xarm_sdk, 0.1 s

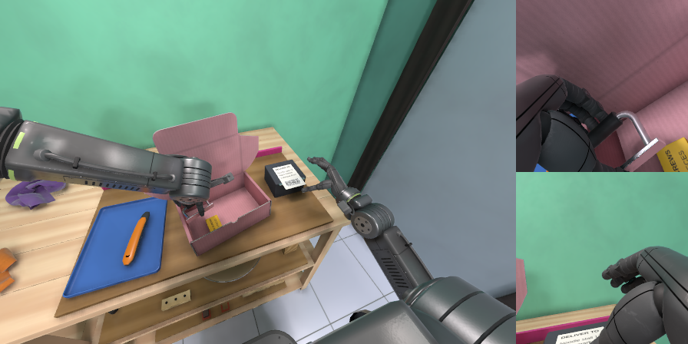R 456 -307 154, 74 55 -38, 66 -51 55, 81, tips 13 -10 103, 18 89 104, 3 90 105, -11 90 102, -24 88 86. L 480 33 122, 0 1 -100, -93 -37 0, 47, tips 12 -6 105, 17 -66 105, 3 -66 105, -11 -65 102, -23 -61 92. Base. Camera 132 -29 525, 70 -25 -67, -33 -94 0
right.set_servo_cartesian([456.5, -307.2, 153.6, 124.4, -47.8, 99.9])
right.set_gripper_position(850)
right.move_thumb(12.5, -10.4, 103.3)
right.move_index(17.7, 89.1, 104.2)
right.move_middle(3.3, 89.7, 105.3)
right.move_ring(-10.5, 90.0, 102.2)
right.move_little(-23.7, 87.9, 85.7)
left.set_servo_cartesian([480.1, 33.3, 122.3, -179.9, 0.5, -68.6])
left.set_gripper_position(499)
left.move_thumb(12.4, -5.9, 104.8)
left.move_index(17.3, -65.8, 105.5)
left.move_middle(3.1, -65.8, 105.4)
left.move_ring(-10.7, -65.1, 102.1)
left.move_little(-23.1, -61.3, 91.7)
base.move(0.0, 0.0, 0.0)

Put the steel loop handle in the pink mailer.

right.set_servo_cartesian([456.3, -307.4, 153.6, 124.4, -47.8, 99.9])
right.move_thumb(12.5, -10.3, 103.3)
right.move_index(17.8, 89.0, 104.3)
right.move_middle(3.3, 89.6, 105.3)
right.move_ring(-10.6, 89.9, 102.2)
left.set_servo_cartesian([483.3, -45.9, 109.2, -179.8, -0.1, -76.5])
left.set_gripper_position(342)
left.move_thumb(11.7, -30.0, 101.8)
left.move_index(16.8, -53.4, 103.4)
left.move_middle(3.4, -58.4, 104.0)
left.move_ring(-10.3, -60.6, 101.6)
left.move_little(-23.1, -61.2, 91.7)
base.move(-0.2, -0.2, 0.0)
